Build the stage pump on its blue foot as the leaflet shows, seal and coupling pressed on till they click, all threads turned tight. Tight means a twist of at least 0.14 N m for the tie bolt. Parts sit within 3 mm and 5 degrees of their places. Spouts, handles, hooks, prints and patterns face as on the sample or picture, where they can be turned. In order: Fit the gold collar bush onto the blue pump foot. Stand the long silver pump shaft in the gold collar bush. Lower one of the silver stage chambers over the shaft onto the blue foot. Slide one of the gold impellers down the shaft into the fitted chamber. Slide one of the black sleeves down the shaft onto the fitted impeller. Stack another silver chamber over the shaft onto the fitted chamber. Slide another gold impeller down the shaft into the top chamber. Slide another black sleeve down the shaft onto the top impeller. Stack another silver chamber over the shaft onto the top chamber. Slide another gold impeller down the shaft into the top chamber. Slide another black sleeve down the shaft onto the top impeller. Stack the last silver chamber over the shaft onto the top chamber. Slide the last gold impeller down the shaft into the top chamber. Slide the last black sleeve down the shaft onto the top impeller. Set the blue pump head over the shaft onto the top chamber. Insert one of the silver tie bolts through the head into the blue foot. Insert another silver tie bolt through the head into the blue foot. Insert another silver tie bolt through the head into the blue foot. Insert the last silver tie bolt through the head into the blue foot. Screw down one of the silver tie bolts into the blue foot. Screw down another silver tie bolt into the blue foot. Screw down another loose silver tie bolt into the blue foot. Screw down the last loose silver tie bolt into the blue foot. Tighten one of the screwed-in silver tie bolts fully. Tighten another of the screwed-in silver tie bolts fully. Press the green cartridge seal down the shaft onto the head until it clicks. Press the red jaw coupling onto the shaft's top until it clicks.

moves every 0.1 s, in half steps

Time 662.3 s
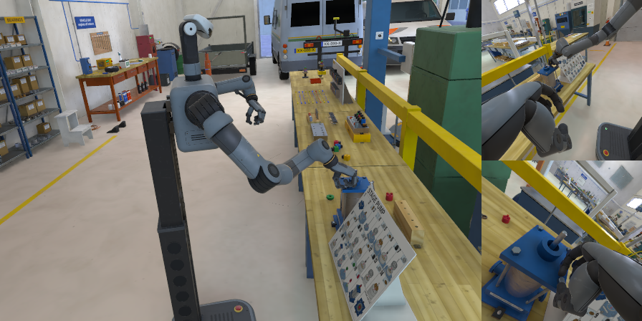C522 R600680587506600498599494487002t517532608i525557609m506544575r487540567e512629524 L506635697472590468425500566010t518472608i526435609m506456574r487460567e417594712

R499500502503496499500t501507497i499494496m500500498r500500499
R500500500503506499500t502515492i499486490m500500497r500500497
R500500500500534500500t503519490i499483488
R500500500500570500500t502514493i499487492m500500497r500500497
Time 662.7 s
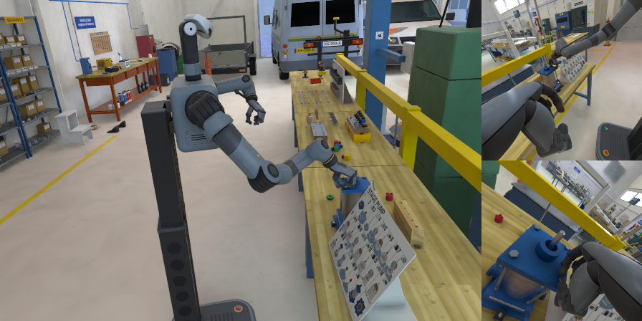C522 R599680587506600498595494470000t516533607i525556608m506544572r487540564e511630526 L506635697472590468424500566010t518472608i526435609m506456574r487460567e417594711

R498500499500592500500t503514494i499487493m500500497r500500497
R498500499500598500500t504513494i499488493e522484610
R496500500500598500500t503506498i499494497m500499500r500500499
R496500500500598500500t502499500i500500499m500500502r500500502
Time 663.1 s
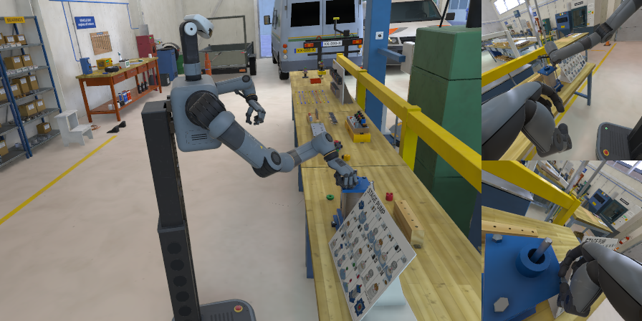C522 R599679588503600494552493415000t512534607i525556609m506543570r487540562e515628549 L506635698472590468424500566010t518472608i526435609m506456574r487460567e416594711

R492500498497572501500t503498500i500501500 L500498496
R491498499497534501500t502497500i500503499
R490498501t500496500i500502499
Rt500495500i500504499
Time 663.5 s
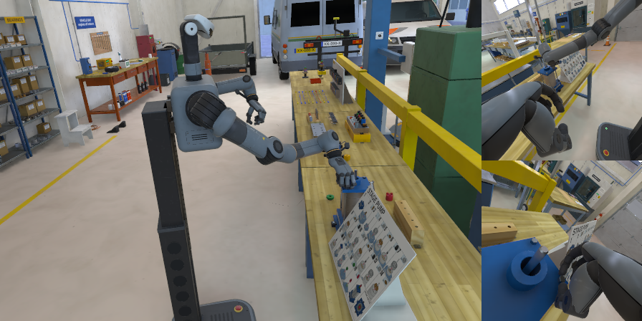C522 R598679588501600492529492405004t515531607i525560608m506544572r487540564e518621562 L506635697472590468425500566010t518472608i526435609m506456574r487460567e417594712

Rt501497500i500506500m500500502r500500501
Rr500500502
Rt502500501i500503501m500500502r500500502
Rm500500502r500500502
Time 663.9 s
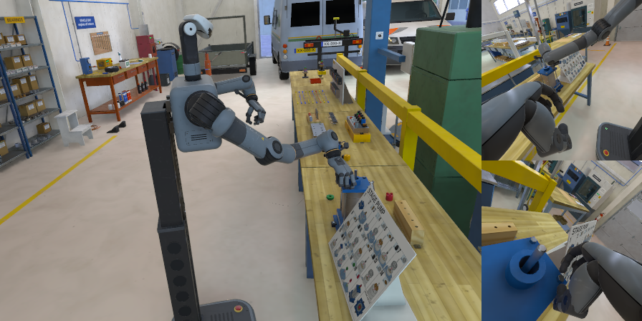C522 R598679588501600492530492405009t516528608i526565609m506544574r487540566e518621562 L506635697472590468425500566010t518472608i526435609m506456574r487460567e417594712

R503500499t501500500
R503500499
R500500500
hold
